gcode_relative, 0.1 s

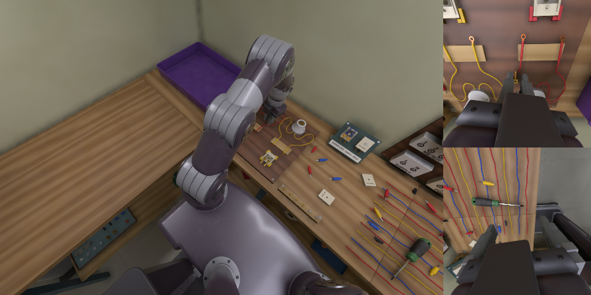R 347 -428 172, 1 0 -100, -99 -13 -1, 94. L 512 265 49, 0 0 -100, 21 98 0, 18. Base. Camera -12 46 732, 34 34 -88, 71 -70 0

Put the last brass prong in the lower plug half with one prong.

T2 G91 G1 X-0.3 Y-0.1 Z-3.1 A0.0 B0.0 C0.5 S17.6
